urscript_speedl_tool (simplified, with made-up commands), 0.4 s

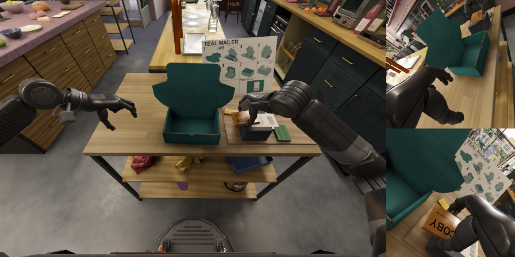R 208 414 409, -2 99 11, -15 -11 98, 57, tips 15 7 125, 24 79 126, 6 79 125, -11 42 56, -22 42 51. L -259 395 368, 13 99 9, -75 16 -64, 73, tips 15 -3 124, 24 -90 126, 7 -90 125, -10 -40 66, -21 -39 60. Base. Head 0 49. Camera 1400, 0 77 64, 100 0 0

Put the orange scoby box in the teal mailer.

right: speedl(in_tool([0.233, 0.019, 0.007, 0.00, -0.03, 0.24]), a=5)
right: rq_move(144)
right: set_thumb([0.000, 0.000, 0.000])
right: set_index([0.000, 0.000, 0.000])
right: set_middle([0.000, 0.000, 0.000])
right: set_ring([0.000, 0.000, 0.000])
right: set_little([0.000, 0.000, 0.000])
left: speedl(in_tool([-0.002, 0.001, 0.001, 0.00, 0.00, 0.00]), a=5)
left: rq_move(61)
left: set_thumb([0.000, 0.000, 0.000])
left: set_index([0.000, 0.000, 0.000])
left: set_middle([0.000, 0.000, 0.000])
left: set_ring([0.000, 0.000, 0.000])
left: set_little([0.000, 0.000, 0.000])
set_base([0.000, 0.000, 0.000])
set_head([0.00, 0.00])
